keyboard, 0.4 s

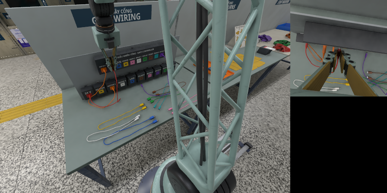R -221 375 666, -10 98 18, 86 0 50, 10. Base. Head -29 44. Camera 631, 0 70 71, 100 0 0

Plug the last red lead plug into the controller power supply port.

> a3 w4 x10
